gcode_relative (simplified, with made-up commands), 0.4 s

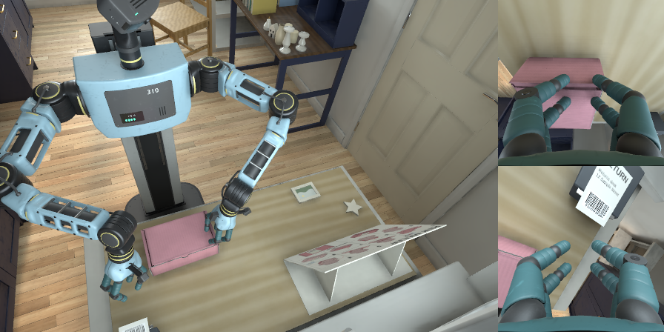R 570 -177 168, 25 -16 -96, 47 -84 26, 28, tips 19 -22 131, 19 22 131, -19 22 131, -19 -22 131. L 470 108 97, -1 -34 -94, 100 -1 0, 30, tips 19 23 131, 19 -23 131, -19 -23 131, -19 23 131. Base. Camera 931 -46 1051, -56 31 -77, 40 91 8

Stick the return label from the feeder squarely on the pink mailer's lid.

T1 G91 G1 X41.8 Y-4.3 Z-4.9 A-18.6 B-8.6 C38.5 S28.2
T2 G91 G1 X-1.1 Y-0.5 Z-8.1 A0.0 B0.0 C0.0 S29.8
